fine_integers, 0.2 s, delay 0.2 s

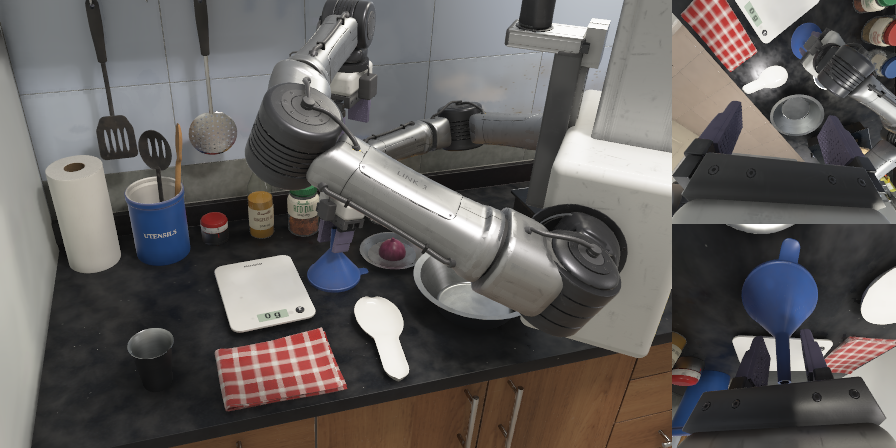R 504 -92 94, 11 22 -97, -88 47 1, 40. L 448 -20 395, 0 0 -100, 0 -100 0, 94. Base. Camera 26 929 849, 36 -77 -54, -90 -43 1
50423,-9195,9350,-15068,25059,1961,3998,44817,-2008,39536,-31416,4,-5,9400,0,0,0

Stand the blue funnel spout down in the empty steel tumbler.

50413,-9191,9357,-15068,25068,1943,3548,44817,-2007,39537,-31415,3,-5,9400,-8,-8,1
